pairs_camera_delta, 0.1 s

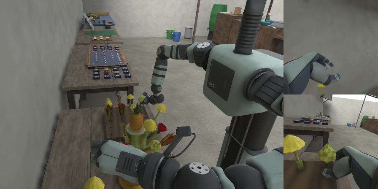R -1 68 1449, -69 56 46, 20 -46 87, 16, tips 13 19 104, 13 59 105, 5 37 63, -9 34 55. L -78 111 422, -49 9 87, 83 36 43, 16, tips 13 -19 104, 13 -59 105, 6 -36 62, -9 -33 55. Base. Camera 1513, 3 -88 -47

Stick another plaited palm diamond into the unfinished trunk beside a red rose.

R: position x=-1 y=-1 z=+0 grip=-1 thumb thumb_x=+0 thumb_y=+0 thumb_z=+0 index index_x=+0 index_y=-1 index_z=+0 middle middle_x=+0 middle_y=+0 middle_z=+0 ring ring_x=+0 ring_y=+0 ring_z=+1 | L: position x=+0 y=+0 z=+0 grip=+1 thumb thumb_x=+0 thumb_y=+0 thumb_z=+0 index index_x=+0 index_y=-1 index_z=+0 middle middle_x=+0 middle_y=+0 middle_z=+0 ring ring_x=+0 ring_y=+0 ring_z=-1 | base forward=+0 left=+0 turn_left=+0.0
